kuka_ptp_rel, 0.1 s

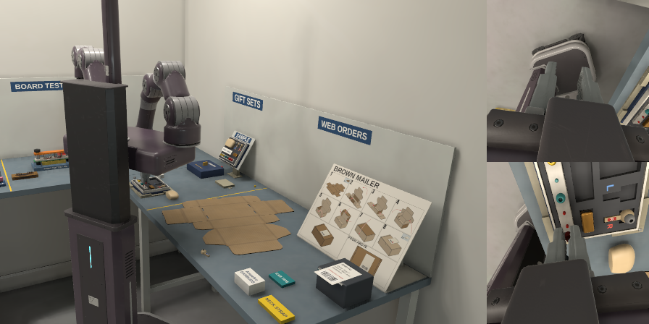R joints -58 44 54 52 -1 30 -1, 285 176 67, 0 -1 -100, 87 -50 1, 8. L joints 59 31 46 112 2 -9 -1, 181 396 95, -1 0 -100, 87 -50 0, 30. Torso joints 829. Base. Camera -1155 -1071 742, 85 45 -29, 48 -88 4

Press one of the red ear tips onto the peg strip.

R: PTP_REL {A1 0.01, A2 0.14, A3 -0.08, A4 -0.11, A5 0.01, A6 0.07, A7 -0.02}
R: GRIP(5.8)
